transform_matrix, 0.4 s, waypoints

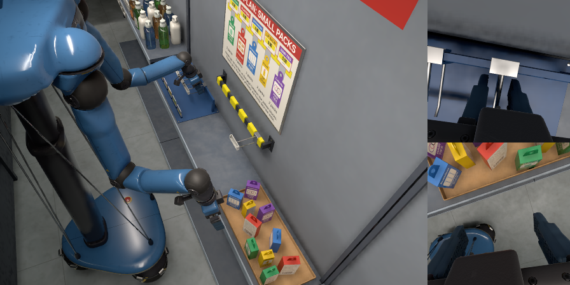R 378 -459 987, 29 -3 -96, -10 -99 0, 94. L 585 324 846, 35 2 -93, 5 -100 0, 30. Base. Camera 141 -951 1988, 26 60 -76, 94 -35 4
right matrix: 0.953 -0.101 0.287 0.378 -0.097 -0.995 -0.030 -0.459 0.289 0.000 -0.957 0.987; gripper: 0.094
left matrix: 0.934 0.047 0.355 0.585 0.043 -0.999 0.018 0.324 0.355 -0.002 -0.935 0.846; gripper: 0.030
base: 0.000 0.000 0.000

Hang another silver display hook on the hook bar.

right matrix: 0.952 -0.101 0.287 0.377 -0.097 -0.995 -0.029 -0.459 0.289 0.000 -0.957 0.987
left matrix: 0.933 0.047 0.358 0.586 0.043 -0.999 0.019 0.325 0.358 -0.002 -0.934 0.840; gripper: 0.000
